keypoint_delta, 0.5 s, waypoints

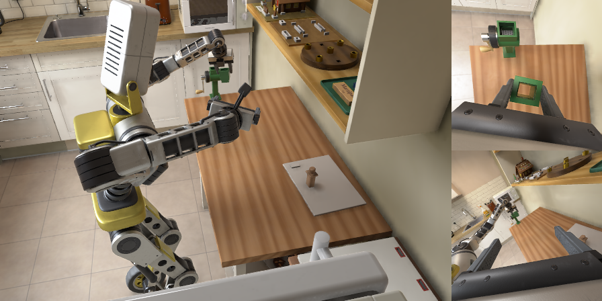R 18 562 920, 15 30 94, 95 20 -22, 110. L -23 808 1641, 14 91 39, 99 -11 -11, 51. Base. Camera 1854, -1 62 79, 100 2 0

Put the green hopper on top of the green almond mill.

R500500500 L480493551453471574470471535 B500500500
